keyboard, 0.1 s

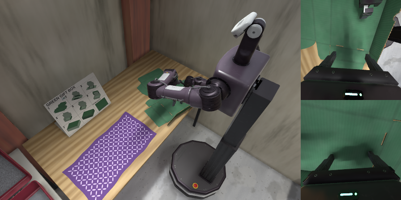R 315 1278 1079, 0 100 0, 63 0 77, 110. L 161 1180 970, -2 100 3, 67 3 -74, 93. Base. Camera 2073, 1 77 64, 100 -1 0

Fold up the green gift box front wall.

L> d12 f8 k1 e1 z17
